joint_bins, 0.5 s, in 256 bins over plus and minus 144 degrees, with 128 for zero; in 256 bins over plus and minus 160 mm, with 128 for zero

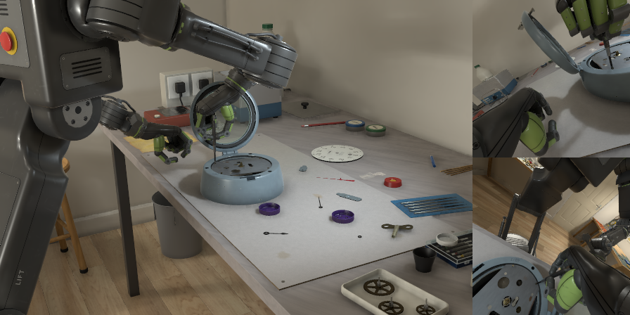R joints 64 23 -78 71 108 -92 -102, 411 -75 117, -9 3 -100, -84 54 9, 0, tips 17 35 106, 19 53 108, 6 45 62, -10 43 56, -22 42 51. L joints 44 43 -92 103 -17 -37 98, 450 79 26, 22 -29 -93, -91 29 -31, 3, tips 17 -34 107, 18 -60 107, 6 -43 74, -10 -40 66, -21 -39 59. Torso joints 472. Base. Camera -620 -997 554, 73 60 -33, 62 -78 -4

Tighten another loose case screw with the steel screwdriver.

121 144 130 151 116 161 174 1 128 128 128 128 128 128 128 128 128 128 128 128 128 128 128 128 128 128 128 128 128 128 8 128 128 128 128 128 128 128 128 128 128 128 128 128 128 128 128 128 128 128
